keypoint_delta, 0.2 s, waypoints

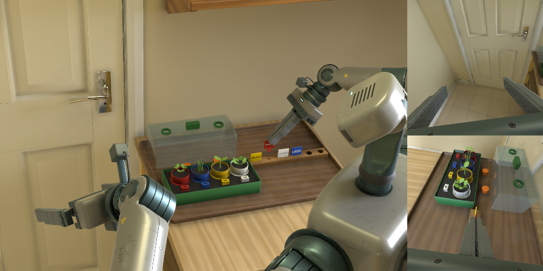R 265 1152 1714, -62 76 -20, -30 0 95, 2. L -199 806 967, -56 54 63, 77 6 63, 128. Base. Camera 1248, 3 56 83, 100 -5 0

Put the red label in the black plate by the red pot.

R474444480502500497499500506 L500500500 B500500500
